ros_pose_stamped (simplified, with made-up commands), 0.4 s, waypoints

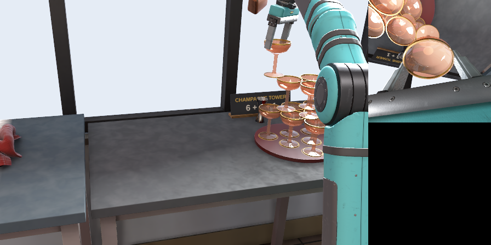R 673 -426 370, 17 3 -99, -17 98 0, 83. Camera -122 536 600, 74 -55 -39, -59 -80 1
pose: {position: {x: 0.6726, y: -0.4258, z: 0.3699}, orientation: {x: -0.087, y: 0.992, z: 0.009, w: 0.086}}
gripper: {position: 0.0831}

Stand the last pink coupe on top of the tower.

pose: {position: {x: 0.6307, y: -0.5225, z: 0.3921}, orientation: {x: -0.087, y: 0.993, z: 0.006, w: 0.084}}
gripper: {position: 0.0795}
